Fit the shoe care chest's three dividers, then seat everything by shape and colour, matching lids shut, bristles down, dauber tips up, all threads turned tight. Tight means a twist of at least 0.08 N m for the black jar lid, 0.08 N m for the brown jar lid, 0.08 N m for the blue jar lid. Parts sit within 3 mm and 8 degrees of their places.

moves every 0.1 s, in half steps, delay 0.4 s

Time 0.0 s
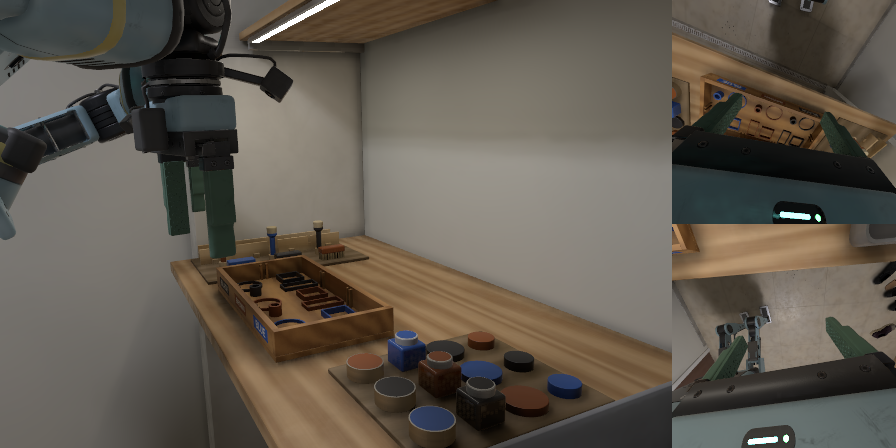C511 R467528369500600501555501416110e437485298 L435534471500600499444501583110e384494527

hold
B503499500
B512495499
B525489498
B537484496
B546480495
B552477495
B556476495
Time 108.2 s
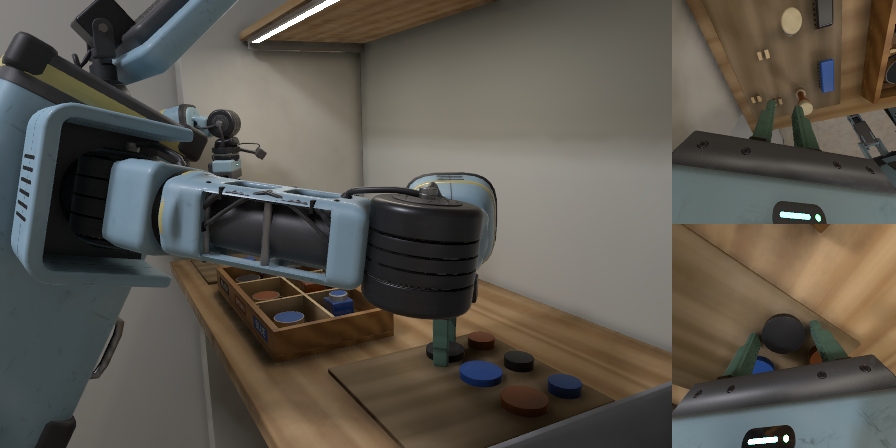C511 R538589432499600500534500594070e517529358 L432554575500600500497500400024e355507573

hold
hold
hold
R497486503
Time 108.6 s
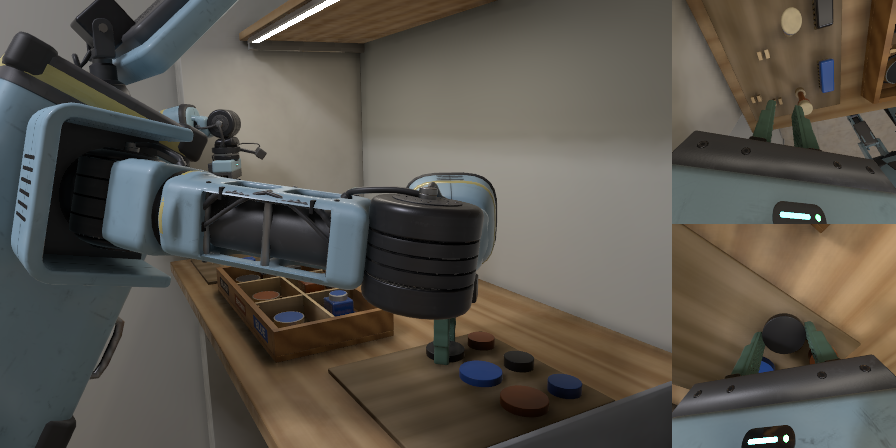C511 R538589432499600500534500594056e517529358 L432554575500600500497500400024e355507573

R492470507
R478454521
R463446536
R446452553
R434464567
R427476572
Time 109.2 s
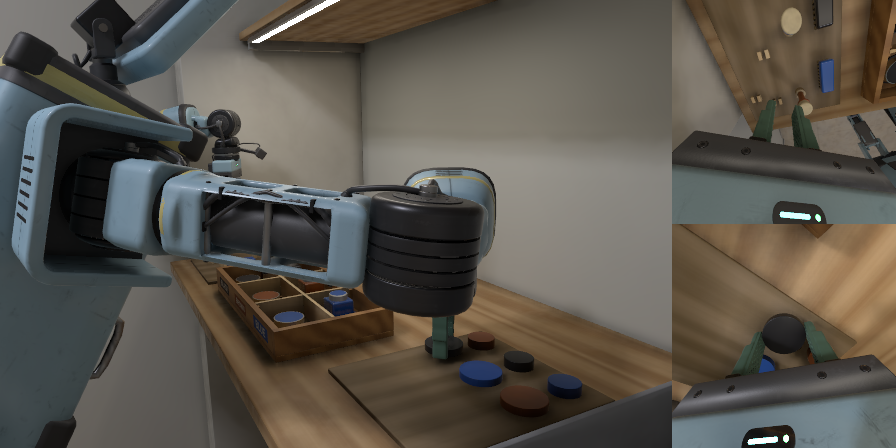C511 R537586433499600500534500594056e517528358 L432554575500600500497500400024e355507573

R426484574e518496574
R424488575e515498578
R424492575e511500584
R424494575e507502590
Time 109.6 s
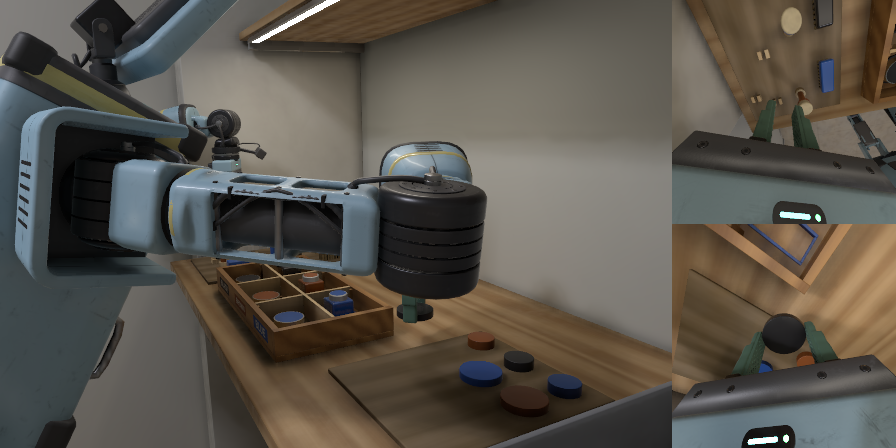C511 R526576444499600500534500594056e521527367 L432554575500600500497500400024e355507573

R424494575e502502592
R424496575e495502597
R426494574e489500597
R423496573e482498597
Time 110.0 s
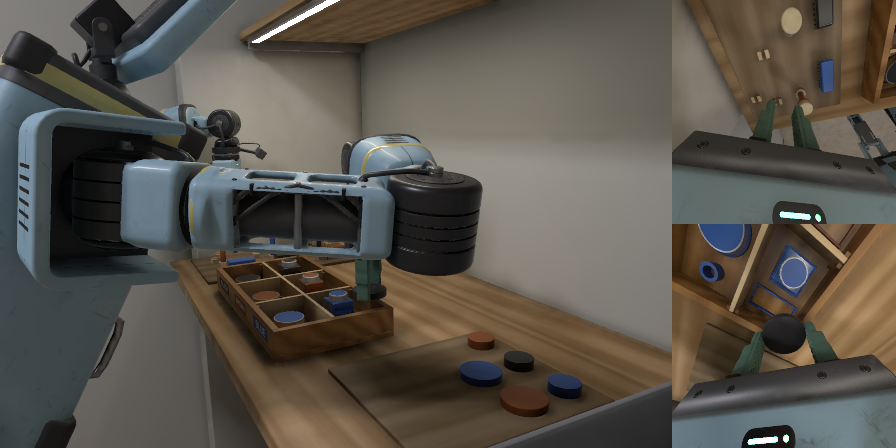C511 R510573460499600500534500594056e524527385 L432554575500600500497500400024e355507573

R424494575
R424494575
R426496574
R426496574
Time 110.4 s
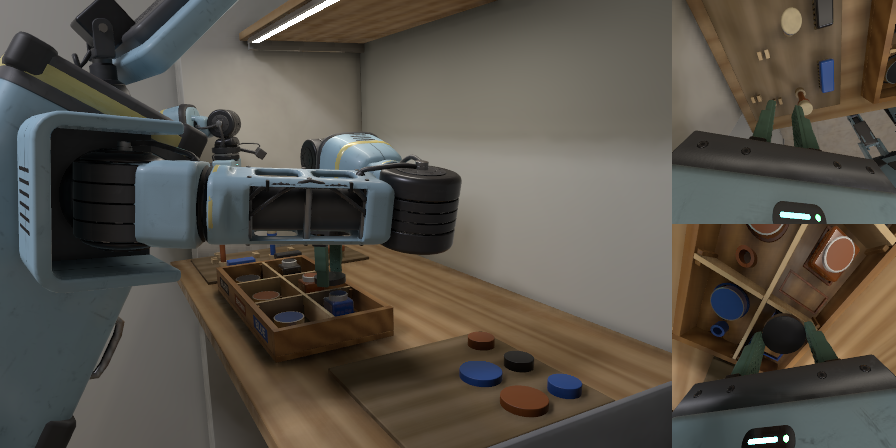C511 R493572476499600500534501594056e523527406 L432554575500600500497500400024e355507573

R424494575
R424496575
R425498572e442488576
R433510565
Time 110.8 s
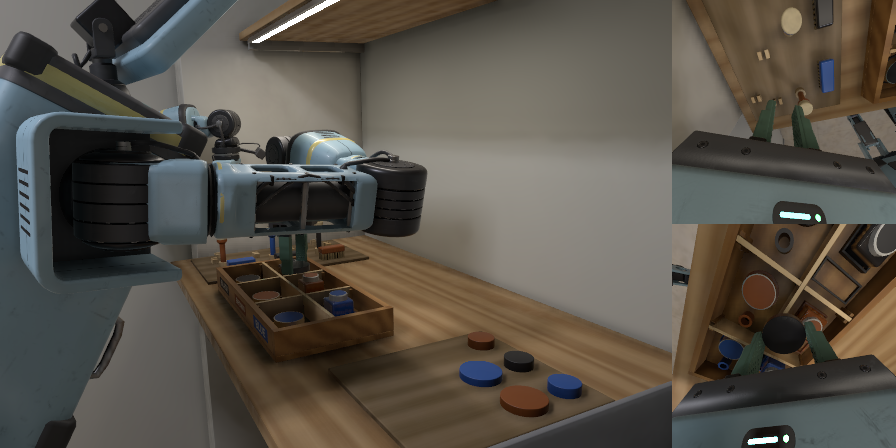C511 R476571493499600499534501594056e516527428 L432554575500600500497500400024e355507573

R442520555
R463524536
R481522518
R495514509
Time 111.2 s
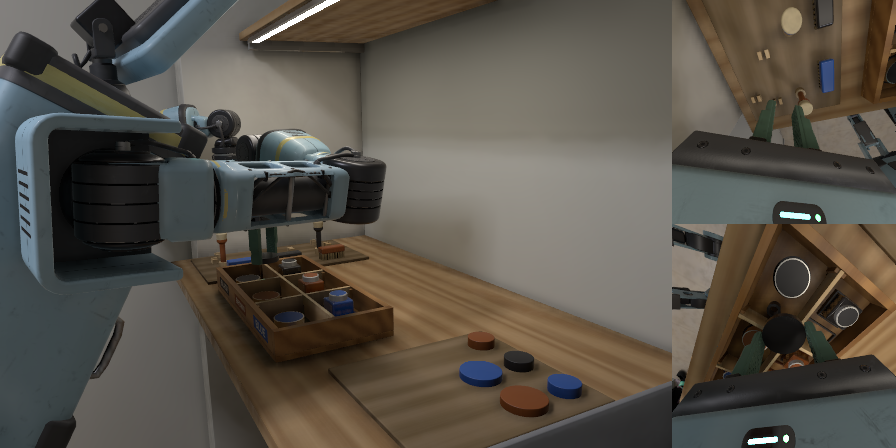C511 R459570509499600499534501594056e504525446 L432554575500600500497500400024e355507573

R497508503
hold
hold
R500500500
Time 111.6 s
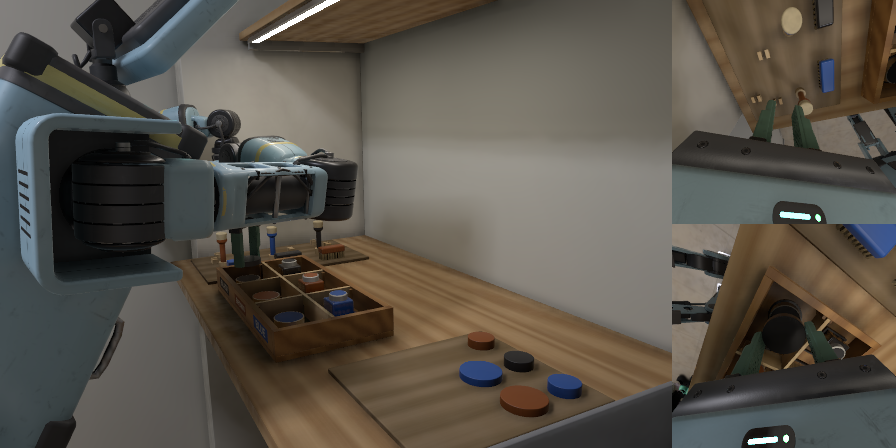C511 R450574518499600500534500594056e495527455 L432554575500600500497500400024e355507573

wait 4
R502506499504500509500
R502514499507500517500
R504524499507500517500
R502532499504500511500
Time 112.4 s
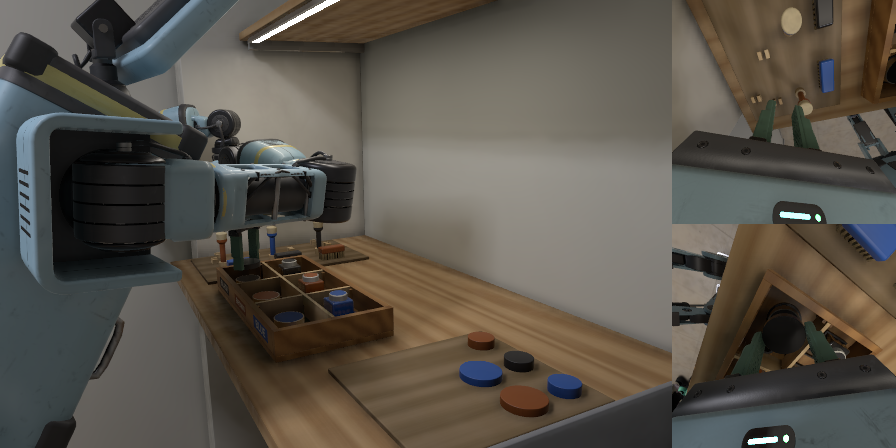C511 R450576518499600500534500594056e495527455 L432554575500600500497500400024e355508573

R500526500
R498516501
R496506501
R494504502
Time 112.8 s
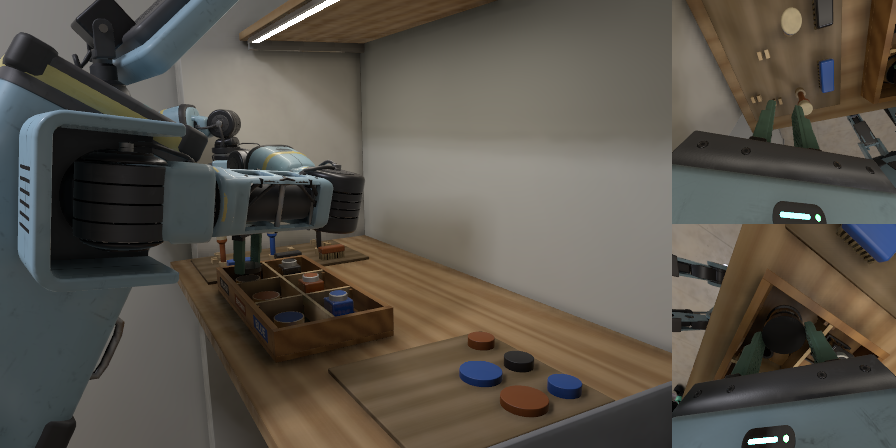C511 R450579518490599504534500594056e498532452 L432554575500600500497500400024e355508573

R496502501498500494500
R498504501495502487500
R500504500494502485500
R502506499495500487500
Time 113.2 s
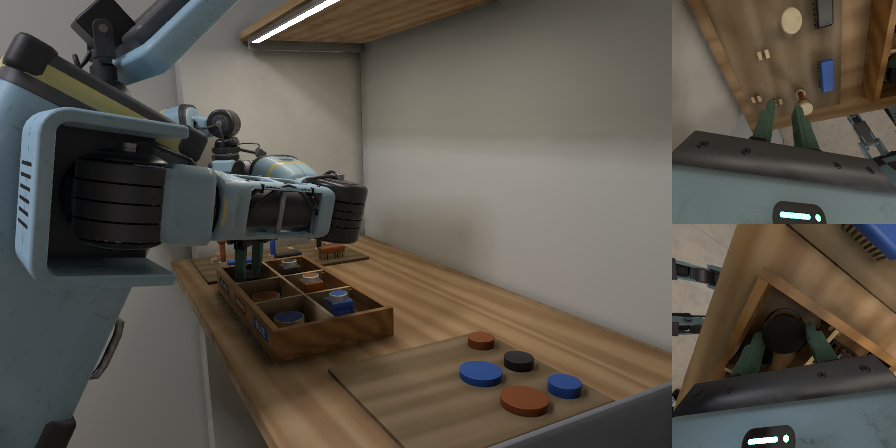C511 R450582518488599504534500594056e498535451 L432554575500600500497500400024e355508573

R502504499497500493500
hold
hold
hold
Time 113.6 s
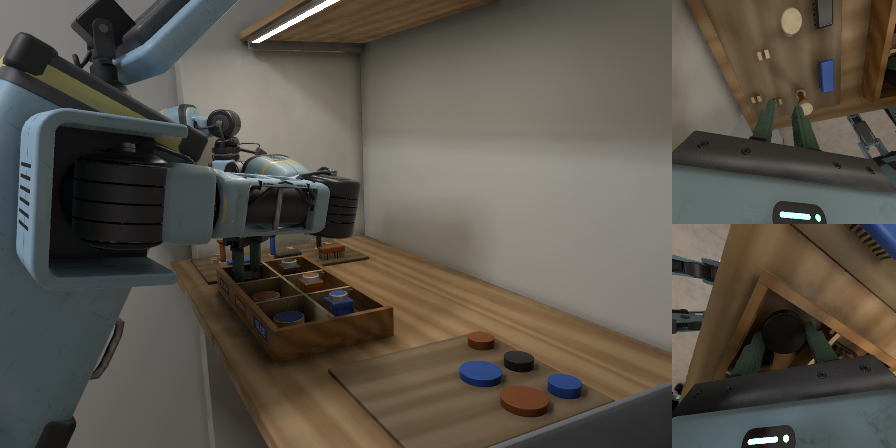C511 R450583518495600502535500594056e495533453 L432554575500600500497500400024e355507573

R500500500500500500510
R500500500500500500506
hold
hold
hold
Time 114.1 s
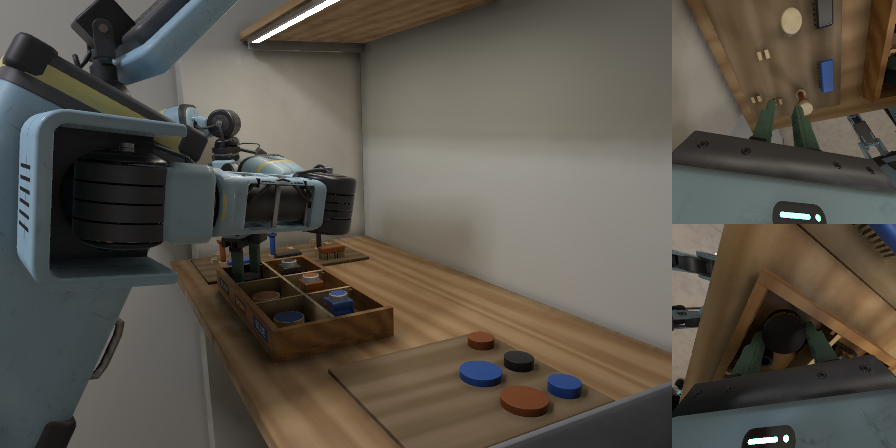C511 R450584518499600500535500594056e494532454 L432554575500600500497500400024e355507573

hold
R500492500
R500484500
R500484500
R500490500
R500494500
hold
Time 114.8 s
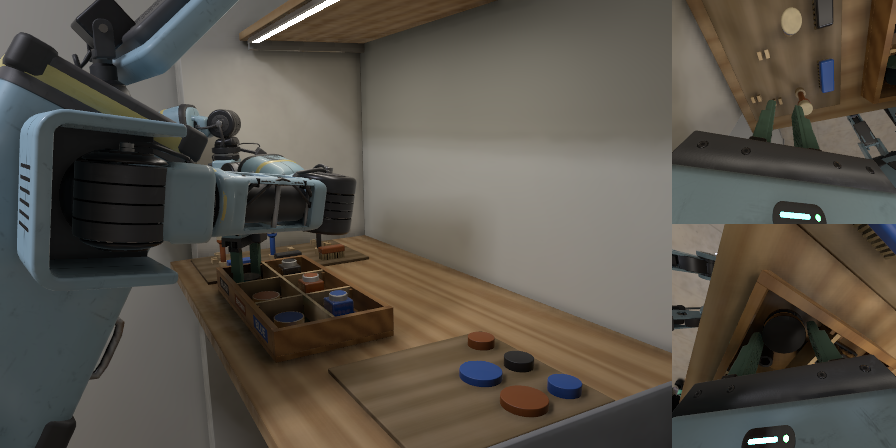C511 R450583518499600500535500594062e494532454 L432554575500600500497500400024e355508573

hold
hold
R500502500500498500474
hold
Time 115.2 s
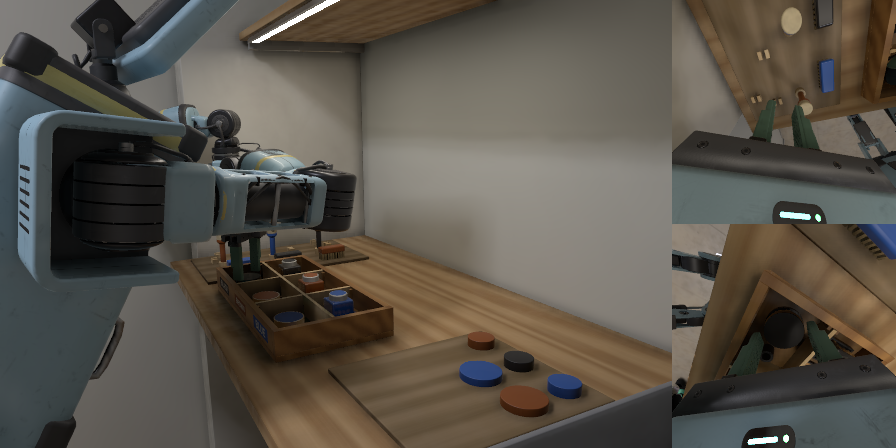C511 R450581518499600500535500594062e494531455 L432554575500600500497500400024e355508573

R500500500
hold
R500500500
R500506500
R500512500
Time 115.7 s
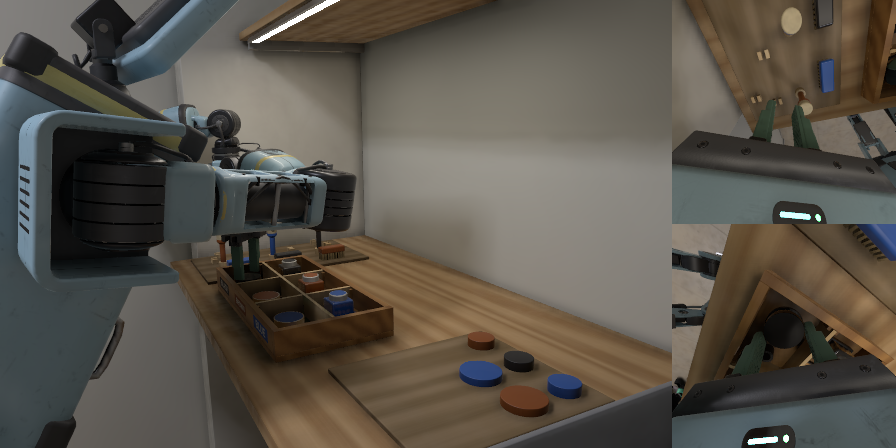C511 R450581518499600500534500594048e494531455 L432554575500600500497500400024e355508573

R500514500
R500518500
R500522500
R500526500
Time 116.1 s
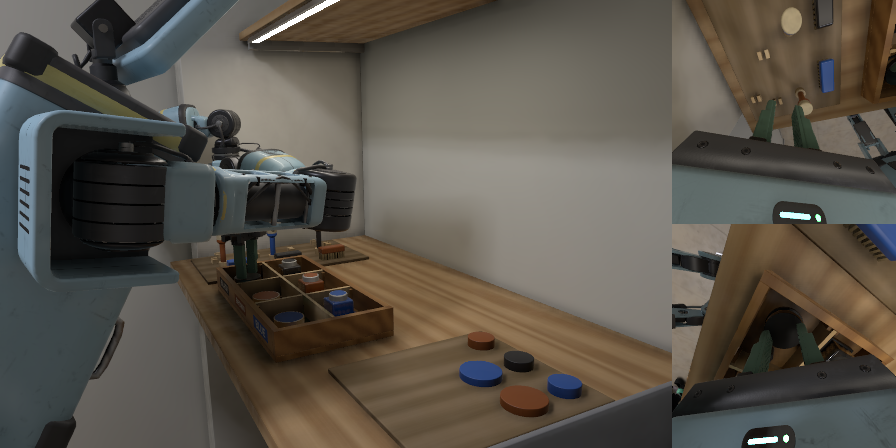C511 R450581518499600500534500594036e494531455 L432554575500600500497500400024e355507573

R500526500
R500528500
hold
hold
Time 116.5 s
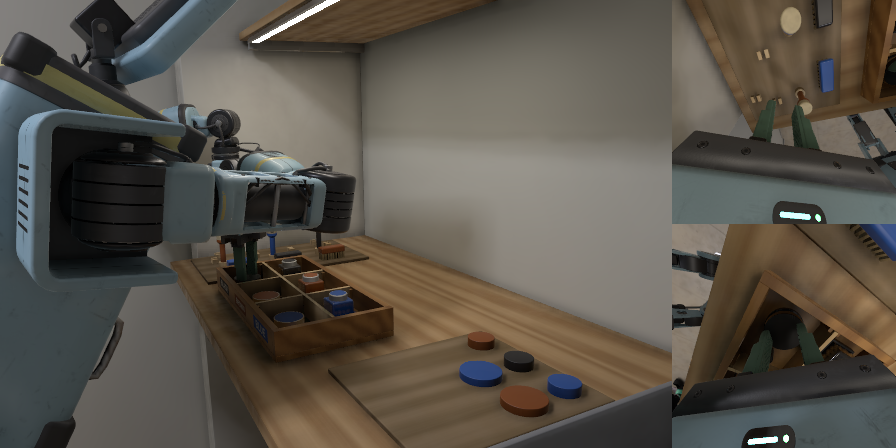C511 R450582518499600501534500594036e494532455 L432554575500600500497500400024e355507573

R501484502
R502466499500500500500
R506442493
R514428480
R530436462
R547460445e550476452
R561482431e564468432
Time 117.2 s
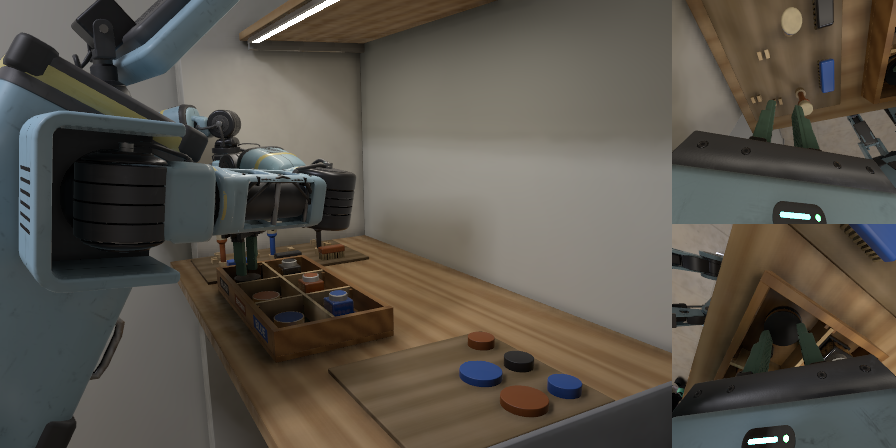C511 R450578518499600500534500594036e494530455 L432554575500600500497500400024e355508573

R566500422e567478418
R567506420e558496417
R567508420e552506413
R568508422
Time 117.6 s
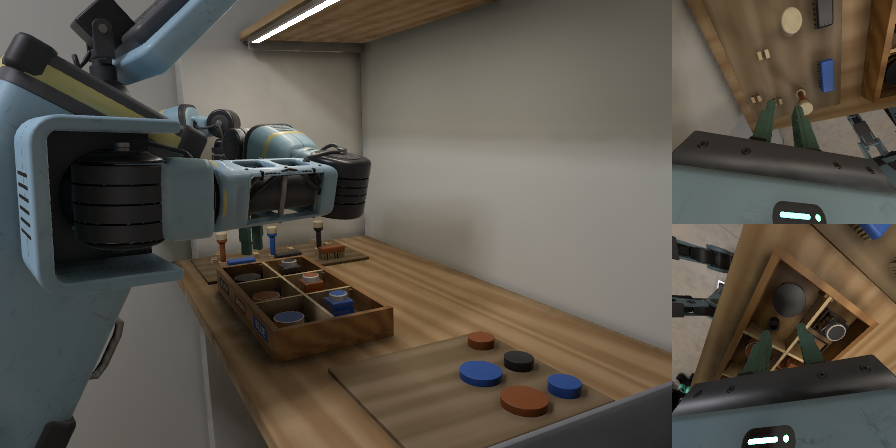C511 R456566511499600501534499594036e502524449 L432554575500600500497500400024e355507573

R568508422
R567508420
R567506420
R569506419
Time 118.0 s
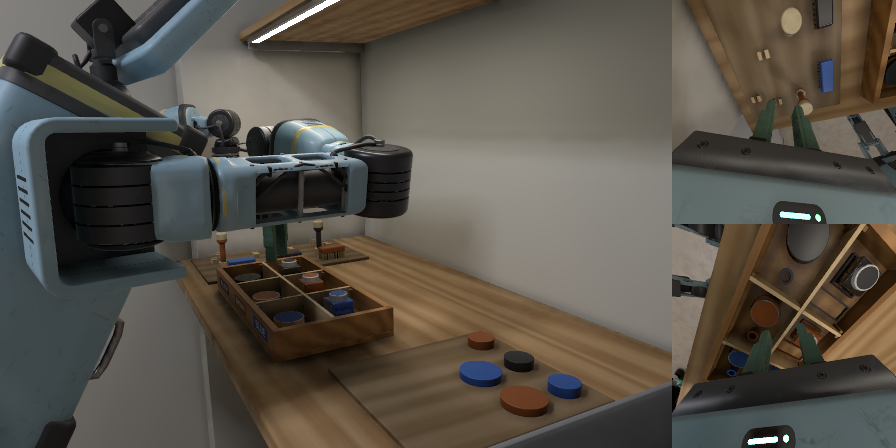C511 R469566495499600501534499594036e515522430 L432554575500600500497500400024e355508573

R569508419e512498394
R568508422
R568506422
R567508420497500499500
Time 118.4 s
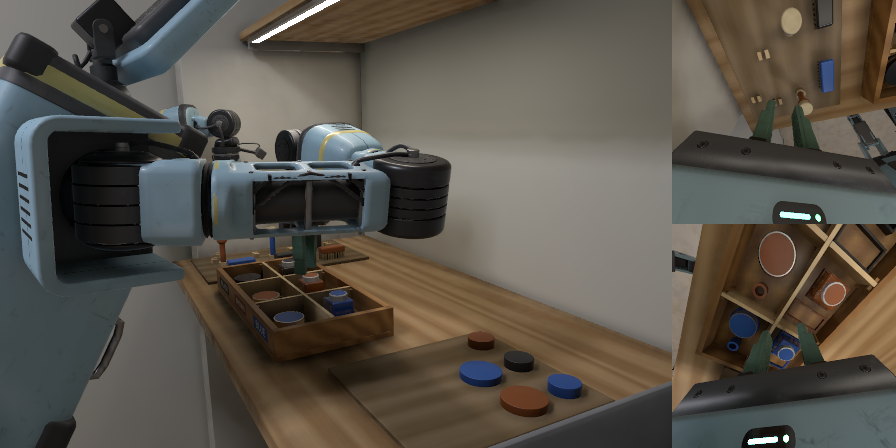C511 R486568476499600501534499594036e523524408 L432554575500600500497500400024e355508573

R567508420
R568506422
R568506422e475492409
R567508420e471490415
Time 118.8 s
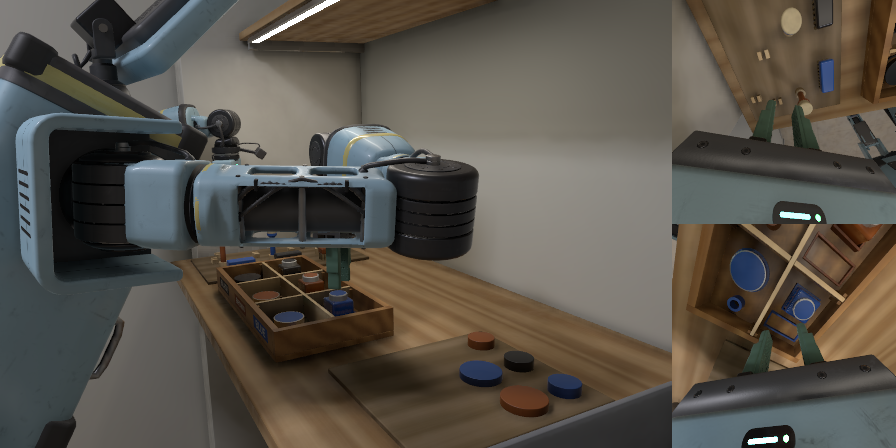C511 R501569458499600501534499594036e524524385 L432554575500600500497500400024e355507573

R567506420e468496424
R568506422e467494433
R568508422
R567508420
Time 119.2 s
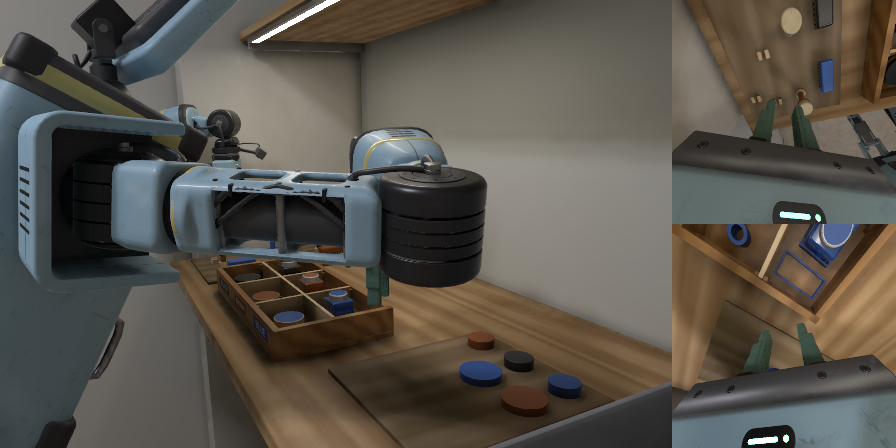C511 R516571441499600501534500594036e520524364 L432554575500600500497500400024e355508573

R567506420
R567506420
R566510422
R563518430
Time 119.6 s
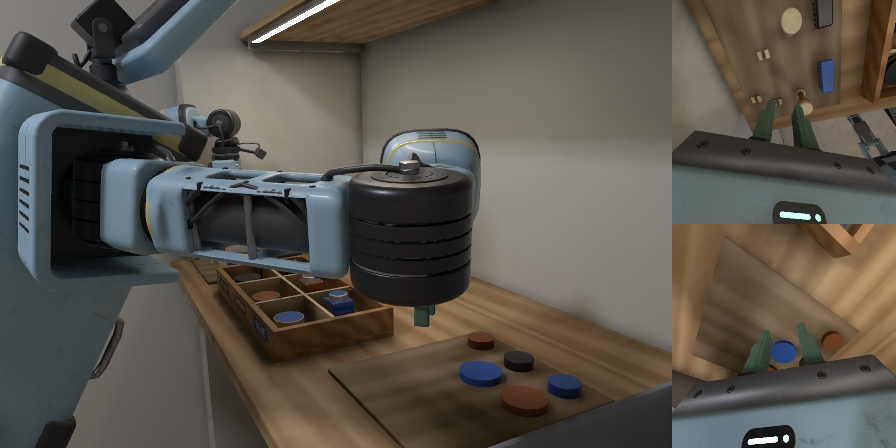C511 R531573423499600500534500594036e513523348 L432554575500600500497500400024e355507573

R553526438
R535526458
R517520478
R508512493
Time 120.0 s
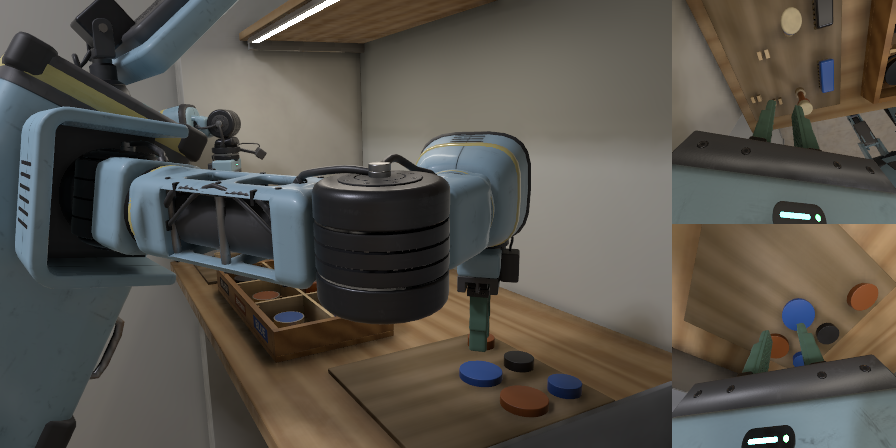C511 R546574406499600500534500594036e507522340 L432554575500600500497500400024e355507573

R505508496
hold
hold
hold
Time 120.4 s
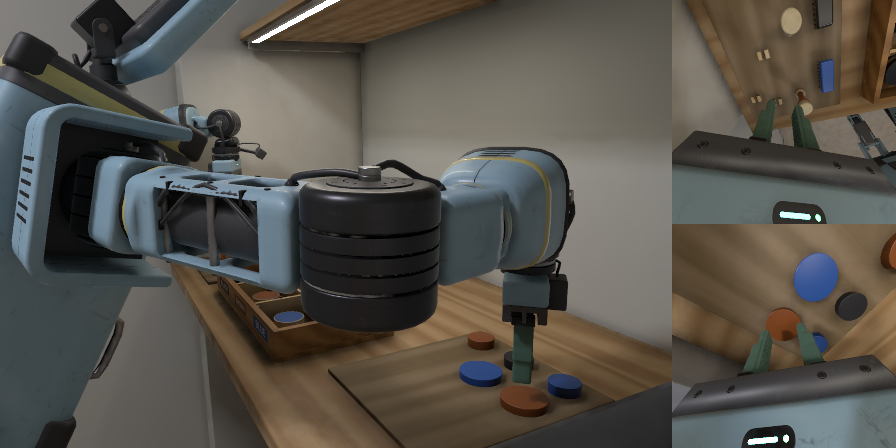C511 R555579396500600500534500594036e505523337 L432554575500600500497500400024e355507573

hold
hold
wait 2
R500500500500500500534
R500502500
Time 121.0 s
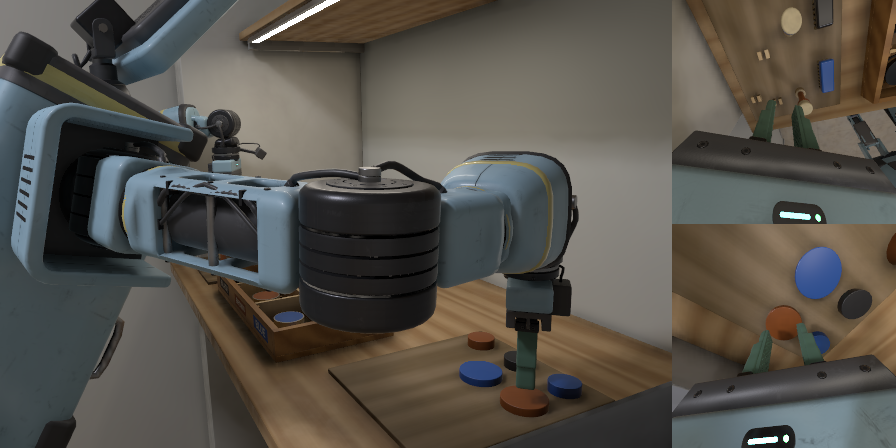C511 R555580396500600500534500594036e505523337 L432554575500600500497500400024e355507573

R500514500
R498526501
R498534501
R500534500
R500526500
R500514500
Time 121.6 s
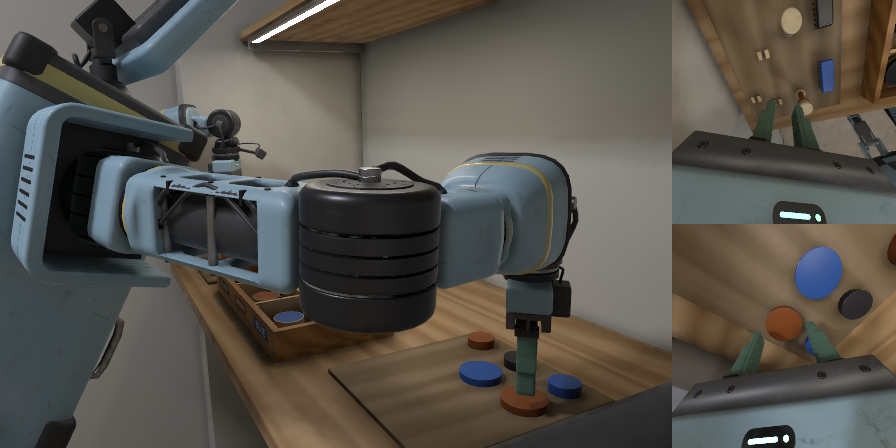C511 R555582396500600500534500594067e505523337 L432554575500600500497500400024e355507573

hold
hold
hold
R500500500501502502475
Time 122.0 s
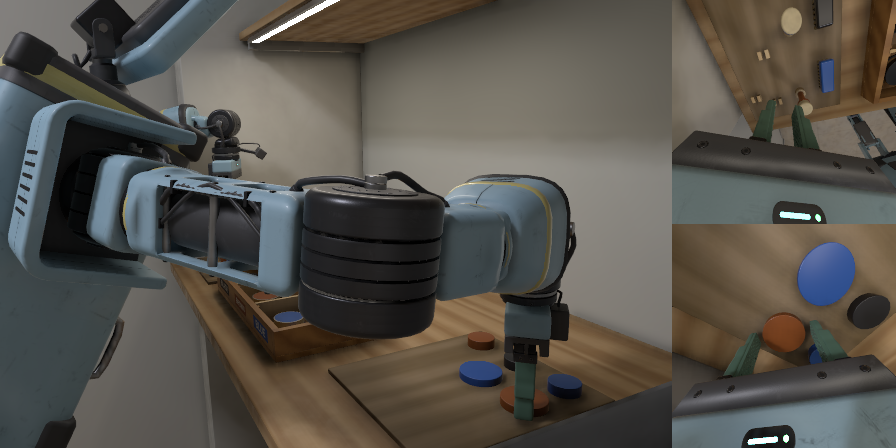C511 R555588396500600500534500594070e505524338 L432554575500600500497500400024e355507573

hold
R500500500500500500500
hold
hold
hold
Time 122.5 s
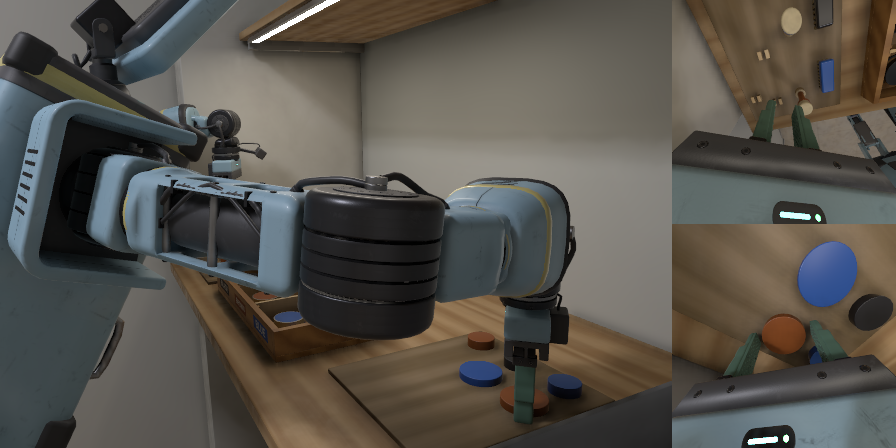C511 R555589396499600500535500594066e505524338 L432554575500600500497500400024e355507573

R499486503
R494470507
R480456521
R464452535
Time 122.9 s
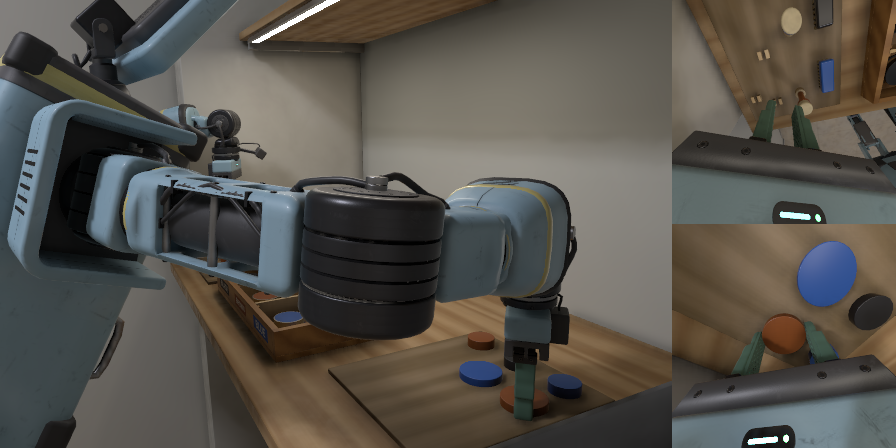C511 R555589396499600500535500594056e505524338 L432554575500600500497500400024e355507573

R448462553
R436478566
R430486573
R430490573e522502530
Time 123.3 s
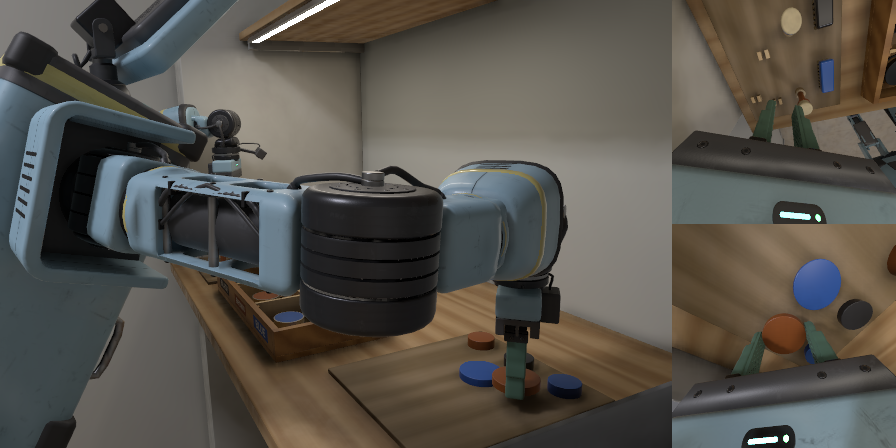C511 R552582399500600500535500594056e505523337 L432554575500600500497500400024e355507573

R430494573e527498537
R428494573e530502544
R428492573e531510552
R430490573e532510560
